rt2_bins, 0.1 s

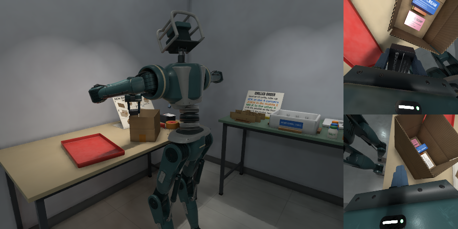R 325 -233 230, 0 67 -74, 94 25 23, 0. L 375 78 235, -3 -1 -100, -71 -71 2, 55. Base. Camera -720 956 552, 63 -74 -24, -76 -65 0

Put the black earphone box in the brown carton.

0 128 128 128 128 128 128 255 133 108 129 129 127 120 152 128 128 128
